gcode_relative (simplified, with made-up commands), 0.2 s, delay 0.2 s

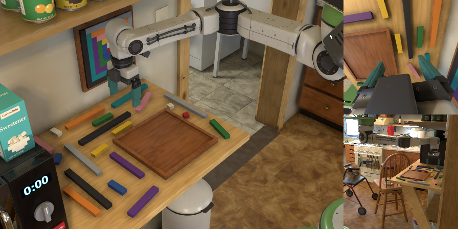R 813 -384 1119, 0 0 -100, 48 -88 0, 94. Base. Camera 1091 766 1921, -29 -75 -60, -93 36 0

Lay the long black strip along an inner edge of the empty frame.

M100 (base) 13.7 5.2 -0.5
